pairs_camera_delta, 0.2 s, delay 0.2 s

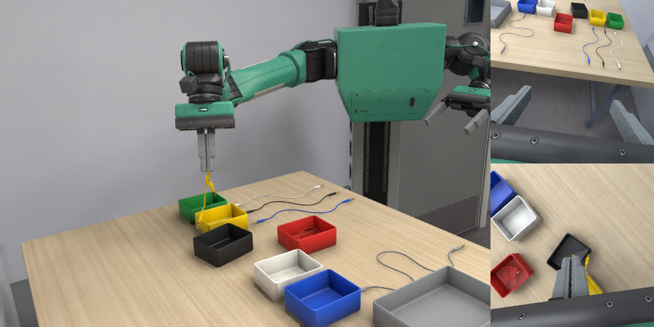R -74 5 894, 4 100 -4, -100 4 5, 1. L 518 -100 1171, -72 67 -19, -45 -25 85, 110. Camera 467, -6 -95 -31

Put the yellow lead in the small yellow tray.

R: position x=-1 y=-19 z=+55 rotation rx=+1.7 ry=+15.0 rz=+4.7 grip=-1 | L: position x=+0 y=+0 z=+0 rotation rx=-0.1 ry=+0.0 rz=+0.0
